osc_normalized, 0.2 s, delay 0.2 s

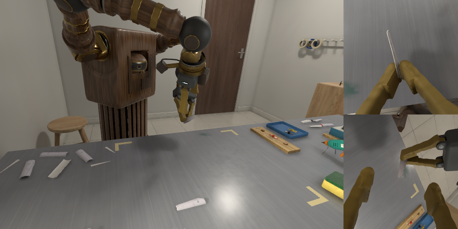R 504 -243 186, -19 48 -86, 1 87 49, 77. L 470 -173 85, 35 -59 -73, -61 -73 31, 0. Camera 693 -744 344, -41 83 -37, 89 46 4

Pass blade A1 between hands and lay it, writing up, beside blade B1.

[0.008, 0.001, -0.018, 0.054, -0.029, 0.215, -0.53, -0.015, -0.032, -0.003, -0.058, -0.093, -0.044, 1.00]
